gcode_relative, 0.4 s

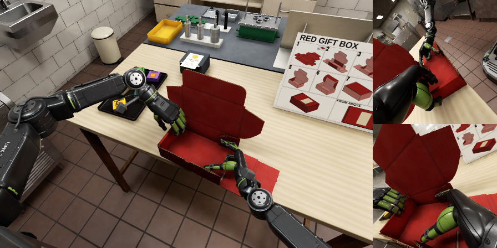R 528 -50 897, 12 94 -33, 99 -12 1, 96, tips 16 -12 123, 24 105 125, 6 106 125, -10 41 66, -22 39 59. L 544 129 928, 5 -6 -100, 10 99 -5, 39, tips 15 -21 124, 21 -73 126, 4 -77 127, -13 -73 122, -27 -75 109. Base. Camera 142 -159 1549, 56 31 -77, 42 -91 -5

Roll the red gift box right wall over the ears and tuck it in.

T1 G91 G1 X-0.6 Y0.3 Z0.5
T1 M100 (thumb) -1.3 -0.7 0.1
T2 G91 G1 X-0.4 Y0.2 Z0.2 A0.0 B0.0 C0.0 S36.7
T2 M100 (middle) 0.0 1.0 -0.4
